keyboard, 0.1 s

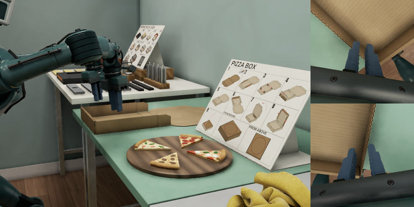R -143 305 1279, 9 99 4, 71 -3 -70, 23. L -241 306 1460, 10 99 4, -58 9 -81, 12. Base. Camera 1198, 0 22 98, 100 0 0

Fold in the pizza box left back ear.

R> d24 f3 w7 i1 e5 l1 L> d22 w19 k1 q9 l2 x3
